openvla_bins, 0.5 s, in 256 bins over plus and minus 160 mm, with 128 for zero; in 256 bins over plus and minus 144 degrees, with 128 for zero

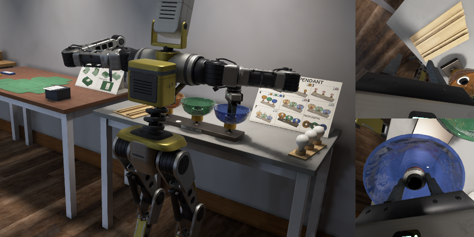R 257 -12 1697, -5 95 31, -12 -31 94, 54. L -329 -214 1934, -5 95 30, 100 3 8, 66. Base. Camera 599, 5 -95 -30

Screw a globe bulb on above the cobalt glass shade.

128 122 126 128 128 128 154 128 128 128 128 128 128 153 128 128 128
